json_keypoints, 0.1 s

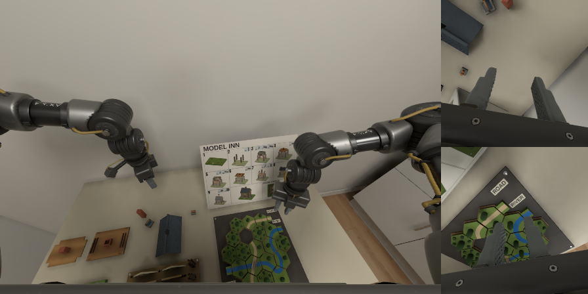R 353 -236 104, -17 6 -98, -32 -95 0, 27. L 440 270 176, 0 0 -100, 87 50 0, 51. Base. Head 0 46. Camera 131 0 681, 69 0 -72, 0 -100 0
{"right": {"points": [372.7, -243.0, 222.1, 360.2, -213.4, 104.0, 344.9, -258.3, 103.9]}, "left": {"points": [440.4, 270.6, 296.4, 470.9, 288.1, 176.3, 409.9, 252.8, 176.4]}, "base": [0.0, 0.0, 0.000], "head": [0.000, 0.803]}

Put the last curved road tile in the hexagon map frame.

{"right": {"points": [393.2, -302.3, 238.9, 388.5, -270.6, 120.9, 362.4, -310.2, 120.8]}, "left": {"points": [440.3, 270.7, 296.4, 470.8, 288.2, 176.4, 409.7, 252.9, 176.4]}, "base": [0.1, 0.0, 0.000]}
